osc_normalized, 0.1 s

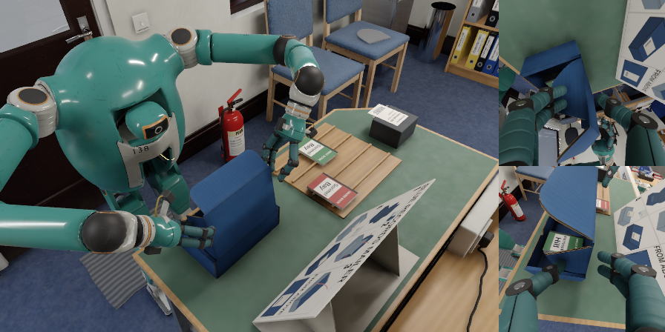R 521 -126 186, 2 74 -67, 96 16 21, 46, tips 0 -32 145, 12 31 147, -12 31 147. L 523 124 193, 7 -57 -82, 93 -26 26, 44, tips 0 31 145, 12 -30 147, -12 -30 147. Base. Camera 971 -379 847, -53 49 -69, 70 71 -4

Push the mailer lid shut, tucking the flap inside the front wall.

[-0.009, 0.034, -0.004, -0.002, -0.021, 0.002, 0.28, 0.000, 0.000, 0.000, 0.000, 0.000, 0.000, 0.000, 0.000, 0.000, -0.012, -0.031, -0.004, 0.001, -0.007, -0.003, 0.30, 0.000, 0.000, 0.000, 0.000, 0.000, 0.000, 0.000, 0.000, 0.000, 0.000, 0.000, 0.000]
